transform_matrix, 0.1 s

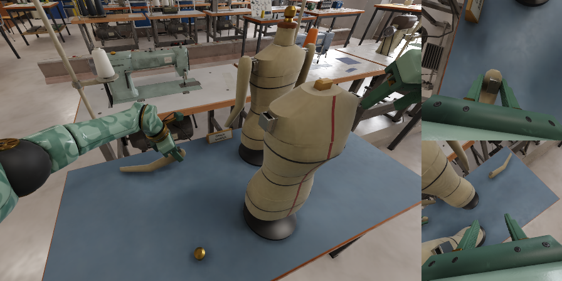R 526 -375 363, 49 -5 -87, -10 -100 0, 56. L 682 104 66, 18 -35 -92, -93 -37 -4, 36. Base. Head -2 41. Camera 194 -2 560, 75 -2 -66, -3 -100 0
right matrix: 0.868 -0.097 0.487 0.526 -0.082 -0.995 -0.051 -0.375 0.489 0.004 -0.872 0.363; gripper: 0.056
left matrix: 0.331 -0.927 0.175 0.682 -0.861 -0.373 -0.345 0.104 0.385 -0.037 -0.922 0.066; gripper: 0.036
base: 0.000 0.000 0.000
head: -0.030 0.720

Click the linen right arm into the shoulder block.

right matrix: 0.868 -0.097 0.487 0.526 -0.082 -0.995 -0.051 -0.375 0.489 0.004 -0.872 0.362
left matrix: 0.314 -0.942 0.120 0.670 -0.922 -0.333 -0.200 0.107 0.228 -0.048 -0.973 0.089; gripper: 0.035
